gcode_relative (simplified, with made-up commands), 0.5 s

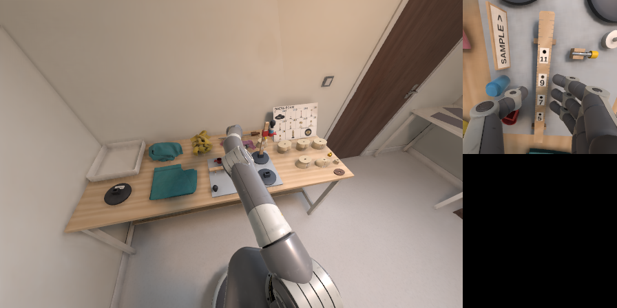R 761 243 71, 0 0 -100, -94 -33 0, 44, tips 0 -35 176, 30 32 178, 0 32 178, -30 32 178. Camera 20 167 931, 69 9 -72, 13 -99 0

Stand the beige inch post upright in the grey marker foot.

G91 G1 X1.7 Y1.4 Z-19.0 A0.0 B0.0 C0.0 S32.1
M100 (thumb) 0.0 4.4 0.0
M100 (index) 0.0 -4.3 0.0
M100 (middle) 0.0 -4.3 0.0
M100 (ring) 0.0 -4.3 0.0
